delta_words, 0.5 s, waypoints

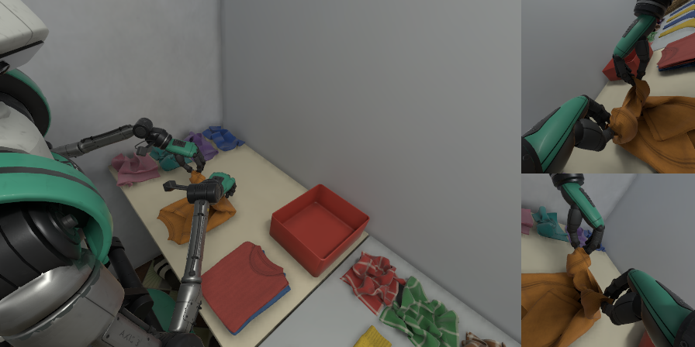R -94 585 586, 5 96 27, 15 -27 95, 0, tips 16 42 123, 21 58 125, 4 57 125, -13 52 122, -27 54 109. L -192 580 694, 26 97 1, -97 26 -2, 0, tips 16 -45 122, 21 -60 125, 4 -56 124, -13 -54 122, -27 -56 109. Base. Camera 707, 5 63 77, 100 -8 0

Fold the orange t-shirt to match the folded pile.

R left 12 down 11 near 11 tipaway 2 tipright 1 close 1t501513495i499490496m500495498r500500500l500500500 L left 13 down 11 near 11 tipright 3t501491496i499511496m500501500r500500500 B500500500
